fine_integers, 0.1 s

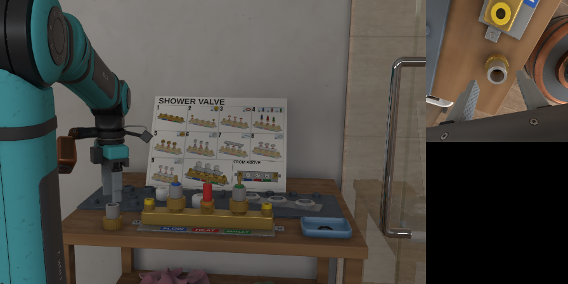R 551 -69 83, 0 1 -100, -92 -39 0, 57. Camera -603 -155 421, 97 -13 -19, -13 -99 1
55075,-6858,8269,-26178,17315,84,5689

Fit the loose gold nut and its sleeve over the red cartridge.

55013,-6883,6067,-26176,17320,89,5689
